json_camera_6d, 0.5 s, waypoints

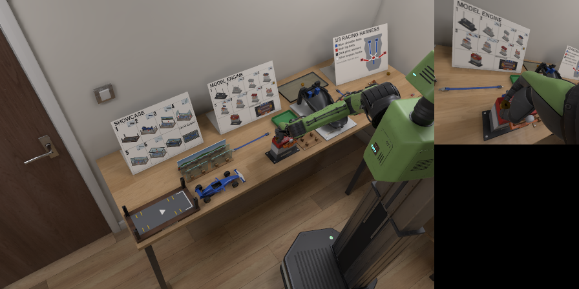R 307 -29 1711, -19 62 76, 6 -76 64, 8, tips 14 30 124, 16 63 125, 6 44 66, -10 41 58. Base. Camera 1447, 0 -64 -77
{"arm": {"position": [0.307, -0.029, 1.711], "rotation": [-0.979, -0.169, -0.112, 0.058, -0.763, 0.643], "gripper": 0.008, "thumb": [0.014, 0.030, 0.124], "index": [0.016, 0.063, 0.125], "middle": [0.006, 0.044, 0.066], "ring": [-0.010, 0.041, 0.058]}, "base": [0.000, 0.000, 0.000]}

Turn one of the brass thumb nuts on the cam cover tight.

{"arm": {"position": [0.307, -0.029, 1.710], "rotation": [-0.884, -0.453, 0.118, 0.433, -0.695, 0.575], "gripper": 0.000, "thumb": [0.017, 0.037, 0.123], "index": [0.017, 0.055, 0.122], "middle": [0.006, 0.045, 0.063], "ring": [-0.011, 0.043, 0.056]}, "base": [0.000, 0.000, 0.000]}
